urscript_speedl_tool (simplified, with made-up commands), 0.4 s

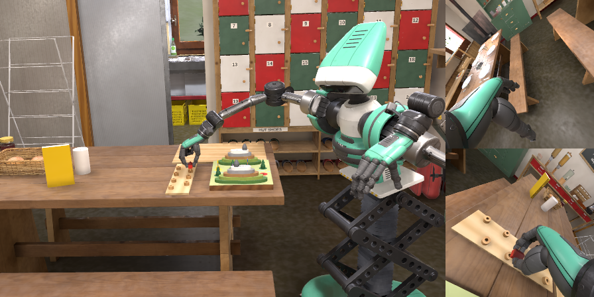R -160 616 1841, -5 100 1, -100 -5 0, 13, tips 14 31 124, 24 59 126, 6 60 125, -10 40 59, -21 40 53. L 354 408 998, 1 100 0, 96 -1 27, 96, tips 15 12 123, 21 -106 124, 4 -106 125, -13 -107 122, -28 -104 102. Base. Camera 693, -1 29 96, 100 3 0

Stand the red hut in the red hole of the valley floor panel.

right: speedl(in_tool([0.006, -0.197, -0.124, 0.02, 0.05, -0.84]), a=5)
right: rq_move(253)
right: set_thumb([0.000, 0.000, 0.000])
right: set_index([0.000, 0.000, 0.000])
right: set_middle([0.000, 0.000, 0.000])
right: set_ring([0.000, 0.002, -0.004])
right: set_little([-0.001, 0.002, -0.004])
left: speedl(in_tool([0.000, 0.000, 0.000, 0.00, 0.00, 0.00]), a=5)
left: rq_move(0)
left: set_thumb([0.000, 0.000, 0.000])
left: set_index([0.000, 0.000, 0.000])
left: set_middle([0.000, 0.000, 0.000])
left: set_ring([0.000, 0.000, 0.000])
left: set_little([0.000, 0.000, 0.000])
set_base([0.000, 0.000, 0.000])
